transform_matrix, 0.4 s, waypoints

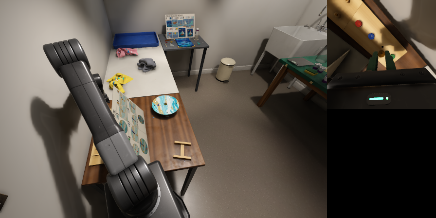R 658 74 79, -6 9 -99, 82 57 0, 18. Base. Camera -94 -32 775, 62 -28 -73, -41 -91 0
matrix: -0.569 0.820 -0.058 0.658 0.816 0.572 0.085 0.074 0.103 0.001 -0.995 0.079; gripper: 0.018
base: 0.000 0.000 0.000

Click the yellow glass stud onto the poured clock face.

matrix: -0.569 0.820 -0.062 0.647 0.815 0.573 0.085 0.057 0.105 -0.002 -0.994 0.179; gripper: 0.000
